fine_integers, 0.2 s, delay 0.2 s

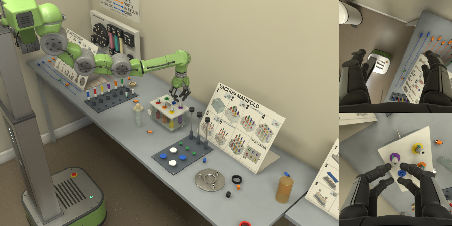R 628 -416 165, 3 9 -100, -94 35 0, 16, tips 18 -15 145, 18 17 145, -18 11 144, -18 -11 144. L 122 686 285, 0 0 -100, 95 32 0, 126, tips 18 74 147, 18 -74 147, -18 -74 147, -18 74 147. Base. Camera -419 -1652 1204, 51 64 -58, 78 -62 0
62783,-41570,16504,-17510,25114,857,1595,1811,-1533,14469,1842,1662,14498,-1842,1102,14426,-1842,-1062,14440,12164,68601,28510,18268,25540,-79,12610,1843,7400,14658,1842,-7407,14654,-1842,-7407,14654,-1842,7407,14654,0,0,0

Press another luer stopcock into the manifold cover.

61221,-34646,18379,-17529,25115,883,2006,1810,-1778,14648,1842,1734,14596,-1842,1777,14619,-1842,-1803,14616,12143,68601,28483,18258,25526,-71,12610,1843,7402,14656,1842,-7410,14652,-1842,-7410,14652,-1842,7410,14652,5,2,-2
